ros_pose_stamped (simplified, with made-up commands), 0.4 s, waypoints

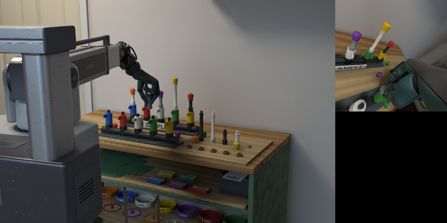R 711 -34 1019, 0 -1 -100, 50 -87 1, 5, tips 16 37 121, 24 56 121, 6 57 122, -8 28 64, -17 31 56. Base. Camera -927 -699 1384, 92 33 -23, 33 -94 -1
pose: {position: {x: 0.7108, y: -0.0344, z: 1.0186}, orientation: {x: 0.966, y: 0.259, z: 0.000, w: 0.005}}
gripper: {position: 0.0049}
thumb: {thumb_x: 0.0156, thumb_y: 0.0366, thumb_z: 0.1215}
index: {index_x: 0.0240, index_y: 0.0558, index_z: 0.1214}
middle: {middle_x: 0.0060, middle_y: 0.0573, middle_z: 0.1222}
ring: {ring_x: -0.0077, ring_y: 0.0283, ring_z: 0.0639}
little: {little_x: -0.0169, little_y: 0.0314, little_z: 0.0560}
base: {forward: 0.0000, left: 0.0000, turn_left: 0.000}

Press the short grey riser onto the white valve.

pose: {position: {x: 0.7087, y: 0.0182, z: 1.0044}, orientation: {x: 0.966, y: 0.259, z: -0.001, w: 0.001}}
gripper: {position: 0.0000}
thumb: {thumb_x: 0.0167, thumb_y: 0.0519, thumb_z: 0.1153}
index: {index_x: 0.0224, index_y: 0.0489, index_z: 0.1196}
middle: {middle_x: 0.0061, middle_y: 0.0508, middle_z: 0.1197}
ring: {ring_x: -0.0078, ring_y: 0.0281, ring_z: 0.0634}
little: {little_x: -0.0164, little_y: 0.0314, little_z: 0.0566}
base: {forward: 0.0007, left: 0.0001, turn_left: 0.000}
